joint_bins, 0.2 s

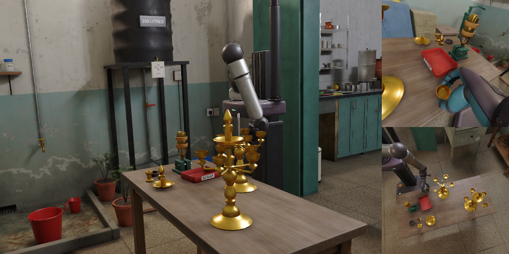R joints -55 67 21 109 81 -61 25, 307 351 36, 26 31 -91, 77 -64 0, 33, tips 15 22 124, 24 70 126, 6 70 125, -9 41 58, -21 40 53. Torso joints 736. Base. Camera 990 1696 462, -34 -93 -15, -94 35 -5

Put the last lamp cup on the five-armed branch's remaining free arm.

129 122 130 131 132 128 124 50 128 128 128 128 128 128 128 128 128 127 129 127 128 129 127 128 128 128 128
